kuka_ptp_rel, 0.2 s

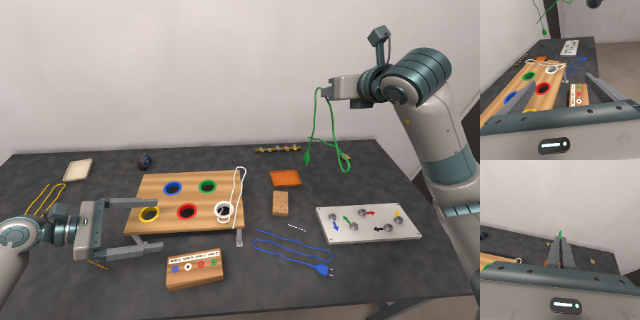R joints 54 39 -23 129 -143 98 38, 684 -274 492, 86 9 -50, 11 -99 0, 4. L joints -5 41 6 127 -84 69 -47, 450 208 246, 29 -87 -41, -95 -31 0, 128. Torso joints 829. Base. Head -3 43. Camera 137 -3 760, 73 -4 -68, -5 -100 0

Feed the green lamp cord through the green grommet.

R: PTP_REL {A1 -0.10, A2 0.06, A3 0.07, A4 -0.14, A5 0.04, A6 -0.19, A7 -0.09}
R: GRIP(0.0)
L: PTP_REL {A1 0.15, A2 -0.03, A3 -0.16, A4 -0.02, A5 -0.13, A6 0.00, A7 0.13}
SET_base({forward -20.4, left 45.4, turn_left -0.25})
